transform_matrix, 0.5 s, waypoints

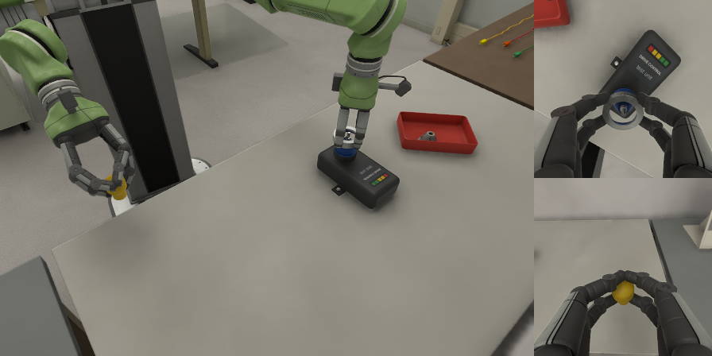R 555 -128 942, 79 16 -59, 19 -98 0, 0, tips 20 -2 144, 18 7 146, -18 14 146, -18 -14 146. L 594 329 886, 0 0 -100, 73 -69 0, 33, tips 19 24 145, 18 -25 145, -18 -30 146, -18 30 146. Base. Camera 1012 -98 1354, -61 33 -72, 49 87 -1
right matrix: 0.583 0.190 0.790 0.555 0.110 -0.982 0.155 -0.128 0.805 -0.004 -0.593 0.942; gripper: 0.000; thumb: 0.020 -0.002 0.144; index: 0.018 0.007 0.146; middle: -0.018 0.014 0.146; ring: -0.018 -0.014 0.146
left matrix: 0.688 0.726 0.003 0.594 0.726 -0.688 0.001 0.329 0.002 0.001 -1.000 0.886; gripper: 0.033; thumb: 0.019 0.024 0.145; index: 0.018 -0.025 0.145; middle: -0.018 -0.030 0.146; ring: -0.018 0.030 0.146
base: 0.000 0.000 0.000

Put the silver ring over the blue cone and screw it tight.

right thumb: 0.019 0.016 0.133; index: 0.018 -0.027 0.124; middle: -0.018 -0.019 0.127; ring: -0.018 0.021 0.126
left matrix: 0.688 0.726 0.002 0.594 0.726 -0.688 0.001 0.331 0.002 0.001 -1.000 0.872; gripper: 0.018; thumb: 0.017 -0.001 0.134; index: 0.019 0.013 0.127; middle: -0.017 0.014 0.124; ring: -0.017 -0.015 0.124
